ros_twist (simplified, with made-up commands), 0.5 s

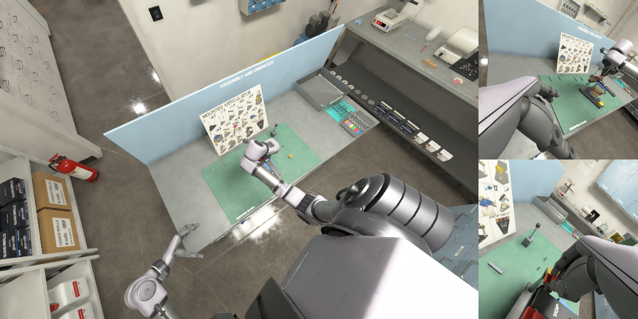R 352 -450 178, -4 -12 -99, -15 -98 13, 5, tips 15 37 123, 21 57 126, 5 56 126, -12 43 56, -28 41 51. L 297 93 244, -50 -67 -55, -86 47 21, 96, tips 15 12 123, 26 -105 124, 5 -106 125, -16 -106 122, -40 -102 103. Base. Head -48 66. Camera 200 -44 962, 27 -30 -91, -74 -67 0

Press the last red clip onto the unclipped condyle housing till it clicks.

right_twist: {linear: {x: 0.001, y: 0.001, z: -0.001}, angular: {x: -0.13, y: 0.03, z: -0.12}}
right_gripper: {position: 0.000}
right_thumb: {thumb_x: 0.002, thumb_y: -0.002, thumb_z: 0.000}
right_index: {index_x: 0.000, index_y: -0.001, index_z: -0.003}
right_middle: {middle_x: 0.000, middle_y: -0.001, middle_z: -0.002}
right_ring: {ring_x: 0.000, ring_y: 0.000, ring_z: 0.000}
right_little: {little_x: 0.000, little_y: 0.000, little_z: 0.000}
left_twist: {linear: {x: 0.000, y: 0.000, z: 0.000}, angular: {x: 0.00, y: 0.00, z: 0.00}}
left_gripper: {position: 0.096}
left_thumb: {thumb_x: 0.000, thumb_y: 0.000, thumb_z: 0.000}
left_index: {index_x: 0.000, index_y: 0.000, index_z: 0.000}
left_middle: {middle_x: 0.000, middle_y: 0.000, middle_z: 0.000}
left_ring: {ring_x: 0.000, ring_y: 0.000, ring_z: 0.000}
left_little: {little_x: 0.000, little_y: 0.000, little_z: 0.000}
cmd_vel: {linear: {x: 0.000, y: 0.000}, angular: {z: 0.000}}
head: {pan: 0.00, tilt: 0.00}
